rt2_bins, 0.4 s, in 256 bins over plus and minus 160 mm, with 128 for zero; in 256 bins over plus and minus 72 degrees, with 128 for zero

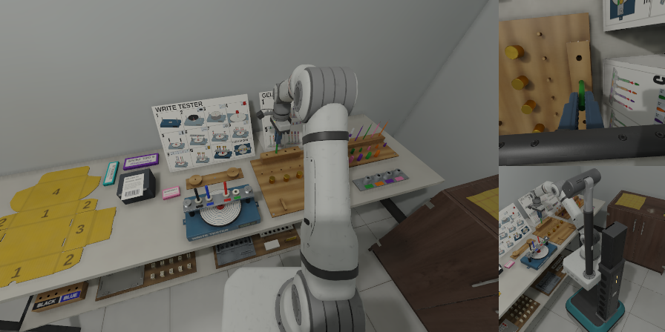R 680 18 980, 0 -1 -100, 96 26 0, 8. Base. Camera 3 150 1544, 68 0 -74, 0 -100 0

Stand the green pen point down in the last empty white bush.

0 127 128 145 128 128 128 242 128 128 128
